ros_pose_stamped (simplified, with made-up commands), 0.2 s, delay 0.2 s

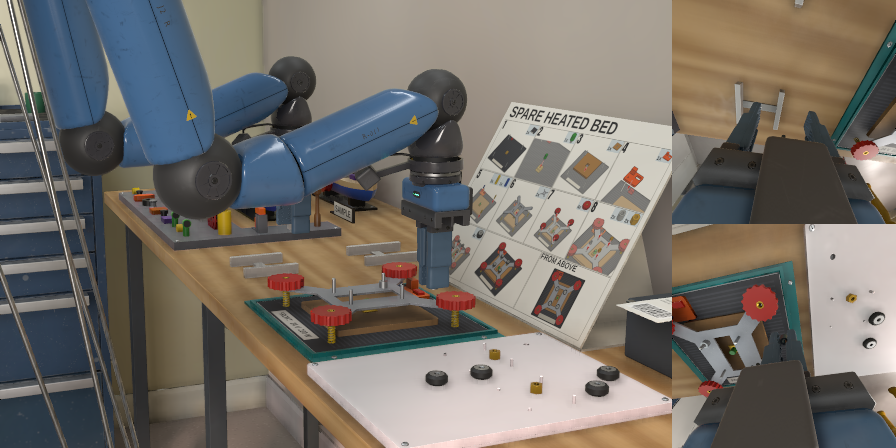R 494 -168 74, 0 0 -100, -1 -100 0, 11. L 447 226 75, 0 1 -100, -1 -100 -1, 64. Base. Camera -97 -1289 405, 37 91 -20, 93 -38 0
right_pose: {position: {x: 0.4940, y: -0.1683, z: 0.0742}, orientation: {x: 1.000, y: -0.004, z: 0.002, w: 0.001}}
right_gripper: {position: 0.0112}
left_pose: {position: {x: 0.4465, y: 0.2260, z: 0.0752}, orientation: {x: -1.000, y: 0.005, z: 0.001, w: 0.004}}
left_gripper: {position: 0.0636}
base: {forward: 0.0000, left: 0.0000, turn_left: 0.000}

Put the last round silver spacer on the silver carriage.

right_pose: {position: {x: 0.4507, y: -0.0846, z: 0.0741}, orientation: {x: 1.000, y: -0.004, z: 0.001, w: -0.002}}
right_gripper: {position: 0.0000}
left_pose: {position: {x: 0.4468, y: 0.2261, z: 0.0752}, orientation: {x: -1.000, y: 0.005, z: 0.001, w: 0.004}}
base: {forward: 0.0000, left: -0.0001, turn_left: 0.000}
